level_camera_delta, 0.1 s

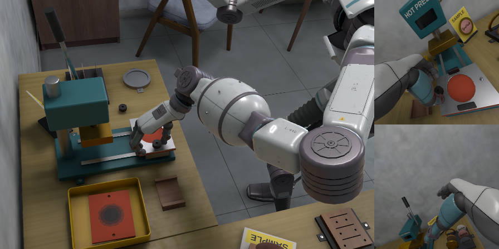R -111 586 1176, -21 40 -89, -96 -25 11, 119, tips 21 -14 152, 30 130 154, 6 130 155. L -24 928 769, 0 100 0, 89 0 45, 53, tips 22 -20 154, 34 -93 154, 9 -93 155. Camera 1017, 7 73 68, 100 -9 0

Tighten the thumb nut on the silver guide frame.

R500500499 L495501481500500500488t499497500i500500500m500500500
